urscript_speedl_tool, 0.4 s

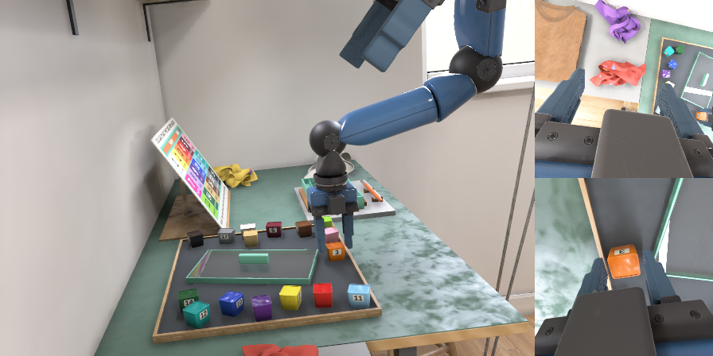R 102 413 990, -1 100 0, -99 -1 -12, 47. L 107 19 568, -64 77 -5, -7 0 100, 94. Camera 457, -2 25 97, 100 10 0

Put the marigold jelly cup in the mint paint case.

speedl(in_tool([0.000, 0.000, -0.001, 0.00, 0.00, 0.00]), a=5) # right
rq_move(170) # right
speedl(in_tool([0.000, 0.000, 0.000, 0.00, 0.00, 0.00]), a=5) # left
rq_move(0) # left
